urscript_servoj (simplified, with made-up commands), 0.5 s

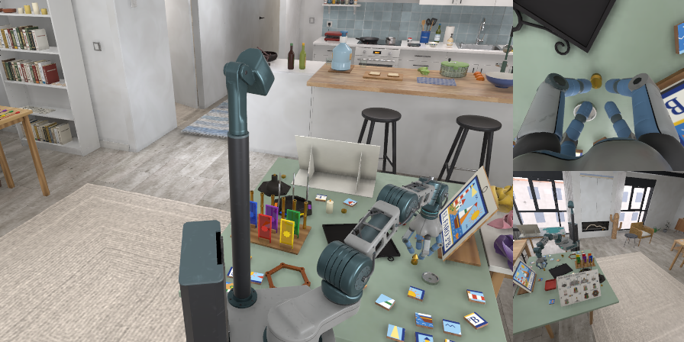R joints -25 -11 61 50 0 69 55, 633 386 865, 0 0 -100, 95 -31 0, 38, tips 0 -28 157, 28 0 157, 0 29 158, -28 0 157. Torso joints 587. Base. Camera -118 -707 1801, 10 89 -45, 99 -12 0
servoj([-0.4425, -0.1974, 1.0646, 0.8682, 0.0000, 1.2088, 0.9594])
rq_move(195)
set_thumb([0.000, -0.028, 0.157])
set_index([0.028, 0.000, 0.157])
set_middle([0.000, 0.029, 0.158])
set_ring([-0.028, 0.000, 0.157])
set_torso([0.587])
set_base([0.000, 0.000, 0.0000])

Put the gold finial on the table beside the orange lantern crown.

servoj([-0.4495, -0.2105, 1.1195, 0.9094, 0.0008, 1.1115, 0.9779])
set_thumb([0.000, -0.029, 0.157])
set_index([0.029, 0.000, 0.157])
set_middle([0.000, 0.028, 0.157])
set_base([0.000, 0.000, -0.0001])
